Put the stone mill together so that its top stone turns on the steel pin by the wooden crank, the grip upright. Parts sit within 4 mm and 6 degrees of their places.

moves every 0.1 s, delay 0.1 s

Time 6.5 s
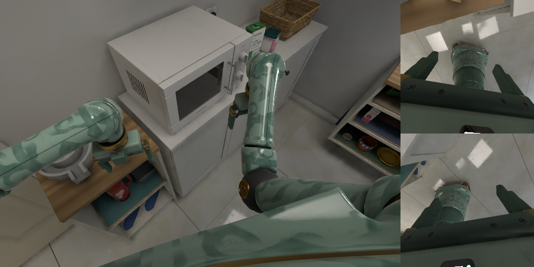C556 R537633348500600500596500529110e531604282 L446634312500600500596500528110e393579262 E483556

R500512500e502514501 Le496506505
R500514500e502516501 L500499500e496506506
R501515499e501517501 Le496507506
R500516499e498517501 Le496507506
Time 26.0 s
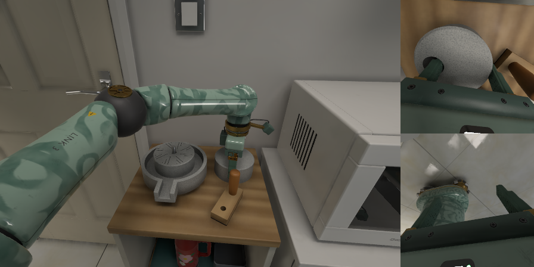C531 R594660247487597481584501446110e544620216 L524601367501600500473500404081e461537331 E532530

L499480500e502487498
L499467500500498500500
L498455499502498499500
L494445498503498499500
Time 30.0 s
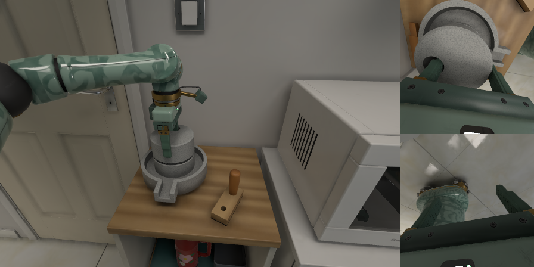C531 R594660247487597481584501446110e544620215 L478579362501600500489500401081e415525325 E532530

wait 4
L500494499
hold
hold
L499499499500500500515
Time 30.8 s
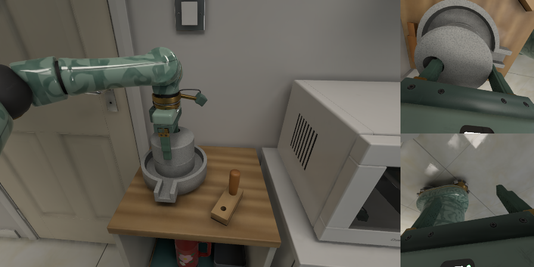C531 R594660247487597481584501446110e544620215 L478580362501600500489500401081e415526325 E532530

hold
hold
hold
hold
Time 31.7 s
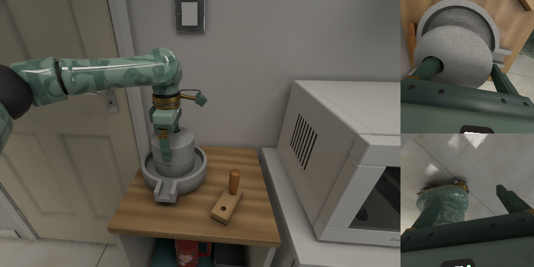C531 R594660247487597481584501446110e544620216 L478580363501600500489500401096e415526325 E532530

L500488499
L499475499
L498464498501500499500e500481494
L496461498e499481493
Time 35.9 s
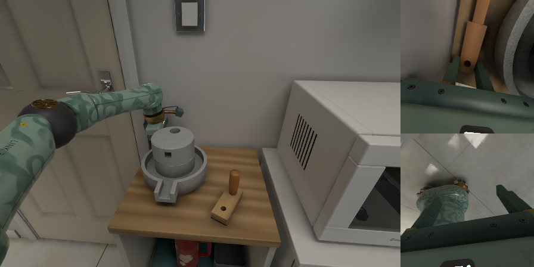C531 R594660247487597481584501446110e545620215 L464607403511598513493514401031e426544331 E532530

L500500500
hold
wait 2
L500488499
L501473498
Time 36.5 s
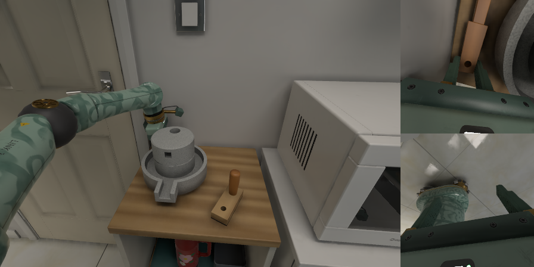C531 R595660247487597481584501446110e545620216 L464606403511598513493514401029e426544331 E532530

L503458496500497499500e497480499
L504451492499493500500e498473497
L504448487498486500500
L503449482498481500500
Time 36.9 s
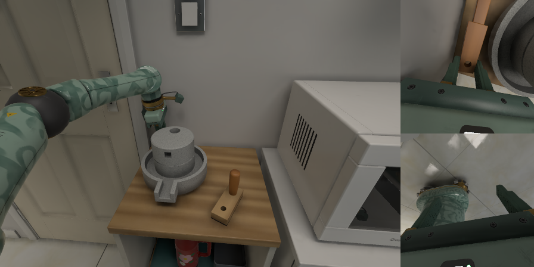C531 R595660247487597481584501446110e545620215 L465591402511598514498514401029e424536330 E532530

L502452476498477500500
L502456470497475499500
L502460463497474499500
L502464458497474499500
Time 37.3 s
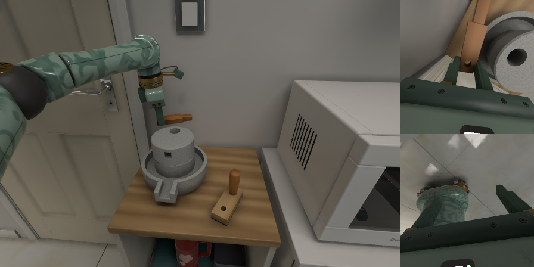C531 R594661247487597481584501446110e545620215 L466571392507599514529511405029e419526327 E532530

L501470454497475499500
L501476451497475499500
L501483449497474499500e480494487
L502487447497474498500e480499488
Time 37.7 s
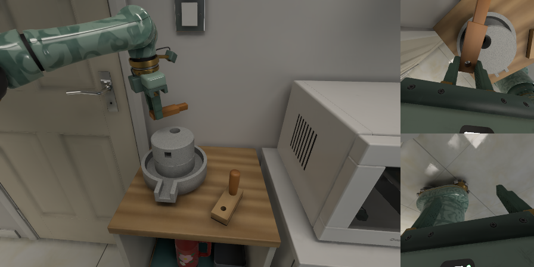C531 R595661247487597481584501446110e545620215 L467559374504599514562508422029e410518320 E532530

L502492446497474498500e482503490
L502498446498474498500e484506492
L503504446498474498500e486508494
L504510447498475498500e489506495
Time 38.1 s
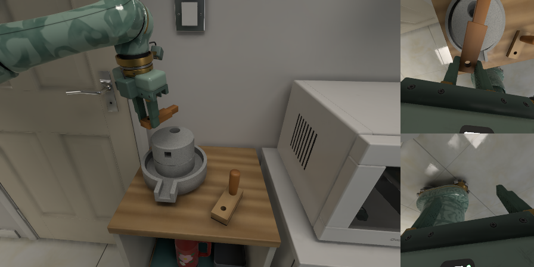C531 R594660247487597481584501446110e544620216 L467555351503599513587504450029e402519316 E532530

L505518449498476498500e492505496
L507525454498478498500e496508500
L509534462499484498500
L511539472499491499500
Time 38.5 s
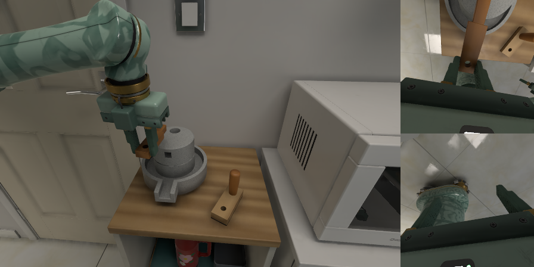C531 R594660247487597481584501446110e545620216 L470563331501599512598501483029e398522314 E532530

L511536484
L509528494
L505516498
hold
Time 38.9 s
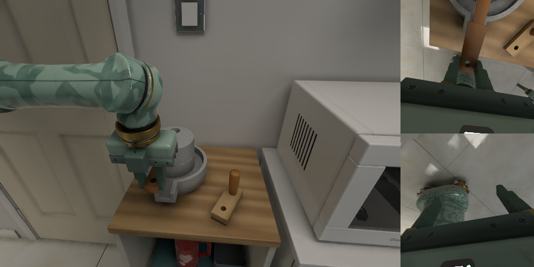C531 R594660247487597481584501446110e545620215 L474577323501599511600500490029e401526317 E532530

hold
hold
L499500504500500498500
L499500509500500497500
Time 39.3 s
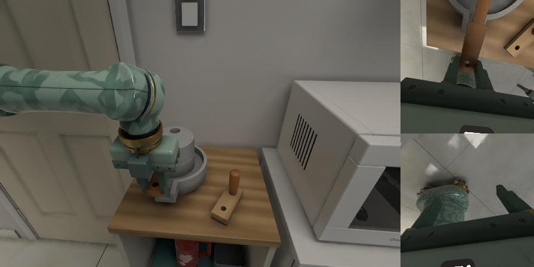C531 R595660247487597481584501446110e545620215 L474579323501599511600500490029e401526318 E532530

L499500510
L500499509
L500499508
L500499506
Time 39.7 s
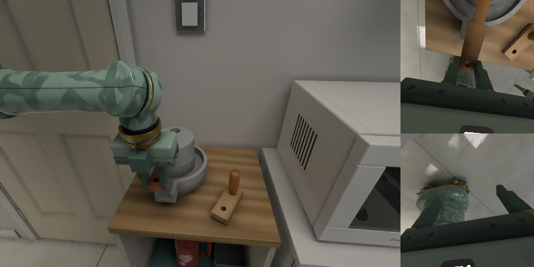C531 R595660247487597481584501446110e545620215 L474579327504599511599497490029e400528317 E532530

L500499504
hold
hold
hold
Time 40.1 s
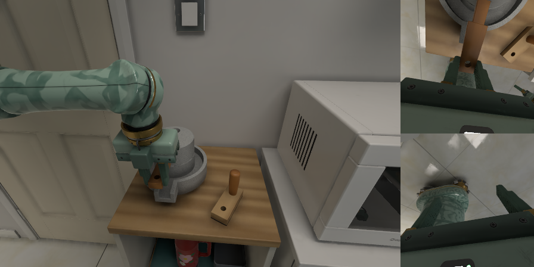C531 R594660247487597481584501446110e545620215 L474579329504599511599497490029e400528317 E532530

L500499506
L501499513
L501500517
L501500516
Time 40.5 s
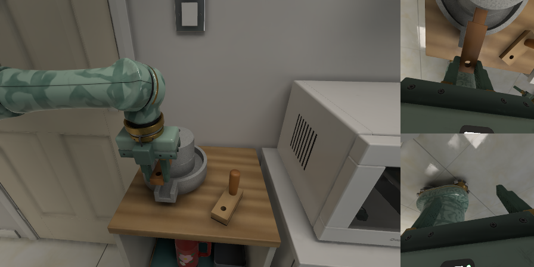C531 R594660247487597481584501446110e545620215 L475579333504599511599497490029e400528318 E532530

L501499510
hold
hold
L499499500500500500517
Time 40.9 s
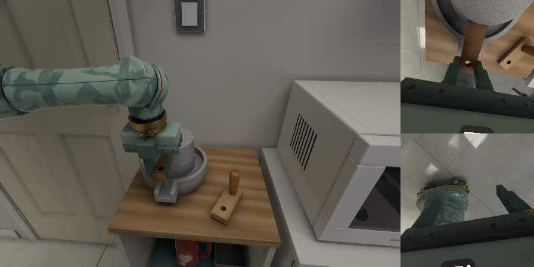C531 R594660247487597481584501446110e545620215 L475579336504599511599497490029e401528319 E532530

hold
hold
L500500499
hold
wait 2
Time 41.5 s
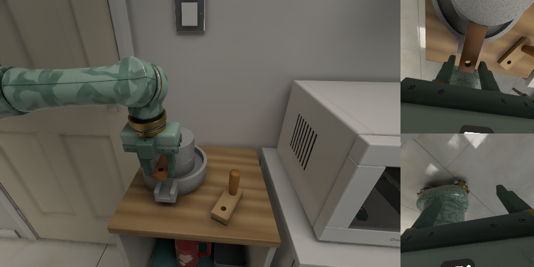C531 R594660247487597481584501446110e545620215 L475579336504599511599497490046e401528318 E532530

L501489499
L505479500
L517478502501500500500
L530484505502500500500
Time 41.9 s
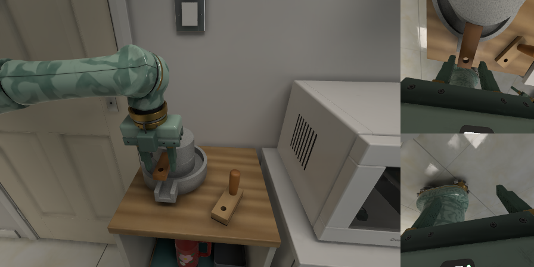C531 R595660247487597481584501446110e545620216 L477573336504599511599497490046e402526319 E532530

L542491507502500501500
L550496509502500501506
L554501509502500500500
L554505508502500500500
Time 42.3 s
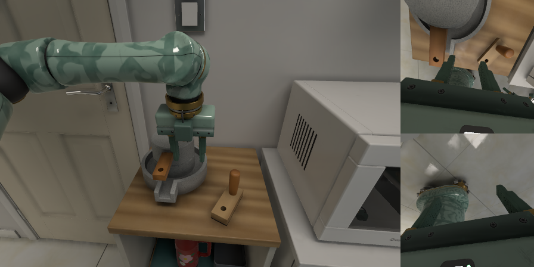C531 R594660247487597481584501447110e545620215 L495570340502599513599499490052e418519324 E532530

L551509508503500500500
L549512508
L538515507502500500500
L525516504502500500500
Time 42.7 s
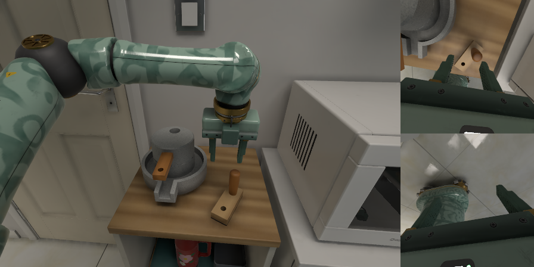C531 R594660247487597481584501446110e545620215 L514574343501599516600500490052e440517328 E532530

L512511502
hold
hold
hold
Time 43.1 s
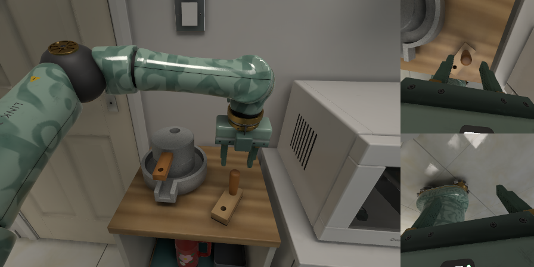C531 R594660247487597481584501446110e545620215 L521578344501598517600501490052e448520329 E532530

hold
L499509499
L499519499
L499525499
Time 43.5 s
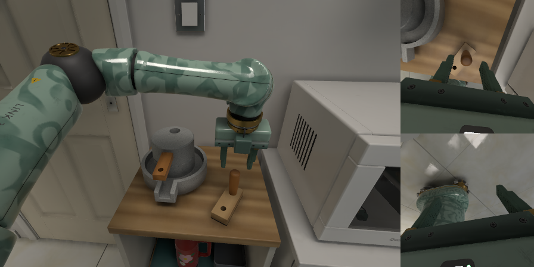C531 R594660247487597481584501446110e545620216 L520581344501598517600500490052e447520329 E532530

L499525500
L499523500
L499520500
L500511499
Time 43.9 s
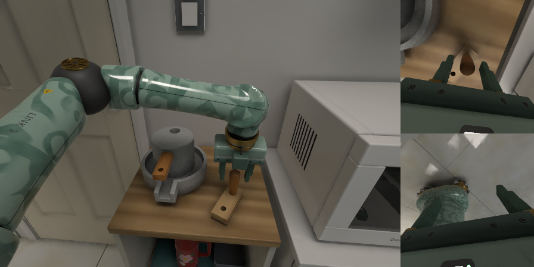C531 R595660247487597481584501446110e545620215 L520590344501598517600500490052e448526331 E532530

hold
L500499499
L499499500500500499460
L499499500500500499460
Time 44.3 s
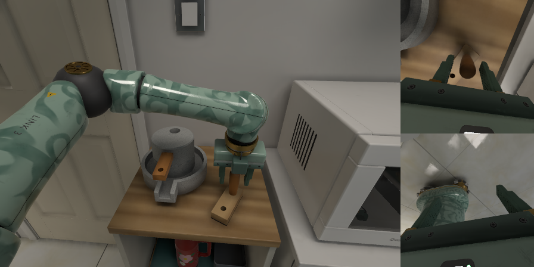C531 R594660247487597481584501446110e545620216 L520593344501598517599500490052e448527331 E532530

L500499500500500500465
hold
hold
hold
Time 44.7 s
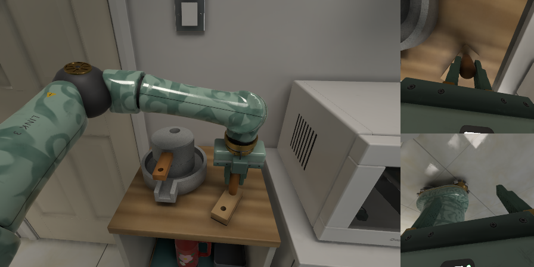C531 R594660247487597481584501446110e545620215 L520593344502598517600500490025e448528331 E532530

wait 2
L500488499
L498477499
L491468498
L481466497
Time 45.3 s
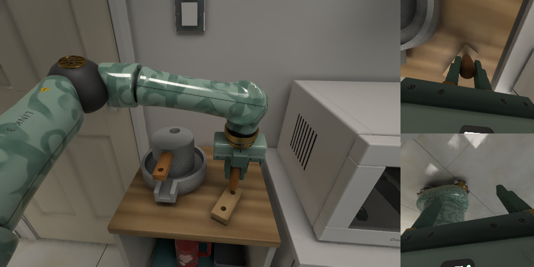C531 R594660247487597481584501446110e544620216 L520587344502598517599500490025e447525331 E532530

L471464495501500500500
L463465493
L458467493
L456469493
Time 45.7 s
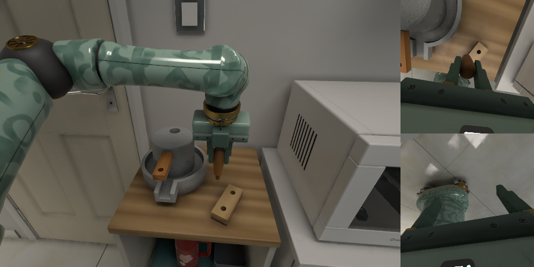C531 R594660247487597481584501446110e545620216 L507572342503598519599499490025e435518328 E532530

L455471493
L454473492500500500500
L453477492
L455481493
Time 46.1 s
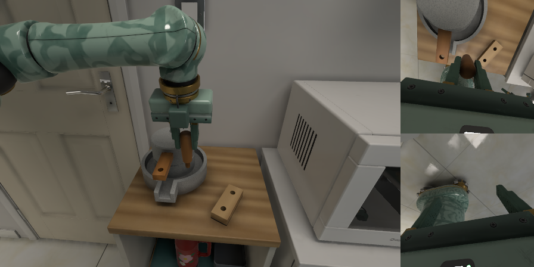C531 R594660247487597481584501446110e545620215 L488560339503598519599499490025e417515322 E532530

L466490494500500501500
L477499496
L488502498
hold
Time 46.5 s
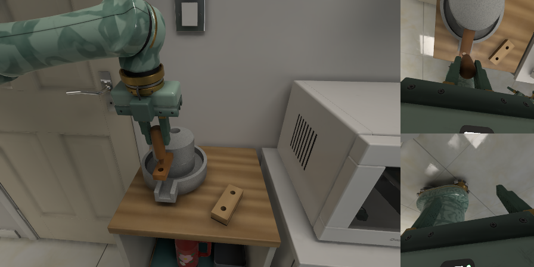C531 R595660247487597481584501446110e545620215 L475557337503598519599499490025e404518316 E532530

hold
hold
L500505499500500501500
L500509499
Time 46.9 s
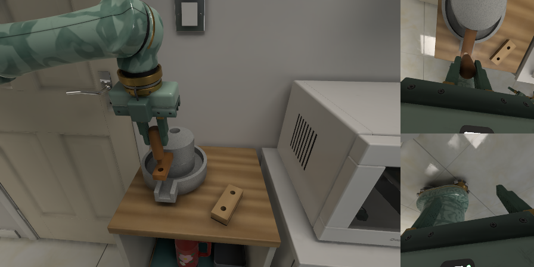C531 R594660247487597481584501446110e545620215 L475558337503598519599499490025e403518316 E532530

L500510500
L499508500
L499507499
L500506499
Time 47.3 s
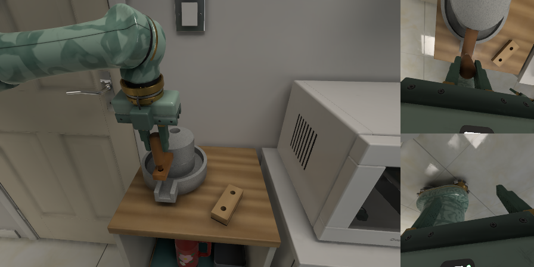C531 R595660247487597481584501446110e545620215 L475562337502598519599500490025e403520317 E532530

hold
hold
hold
L500507499
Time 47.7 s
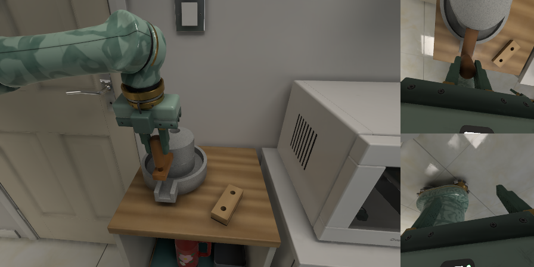C531 R594660247487597481584501446110e545620215 L475563337502598519599500490025e403520317 E532530

L502513500
L512511500
L524503500500500500500
L530499502
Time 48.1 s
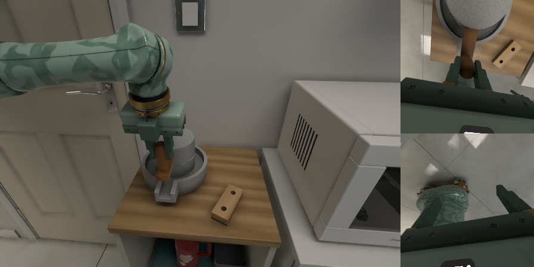C531 R595660247487597481584501446110e545620215 L477567337501598519599500490025e405521318 E532530

L533499505
L532500509
L531500512
L529499516
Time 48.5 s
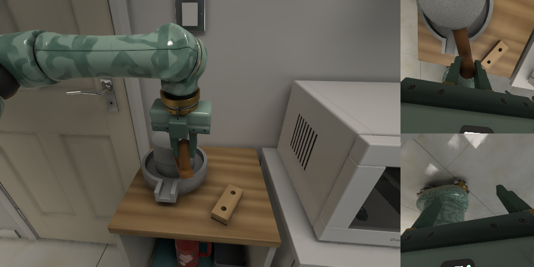C531 R595660247487597481584501447110e545620216 L491567340500598519599501490025e417516323 E532530

L527500519
L525500522
L522500524
L519500526
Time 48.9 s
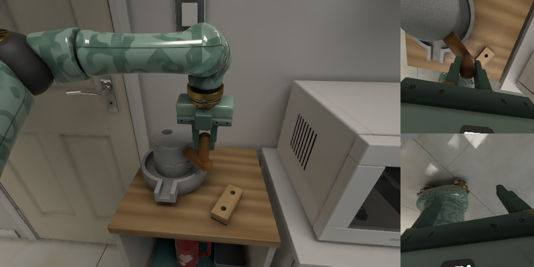C531 R595660247487597481584501446110e545620216 L502567348501598518599501490025e429516326 E532530

L516500528
L513500530
L511500531
L507500529
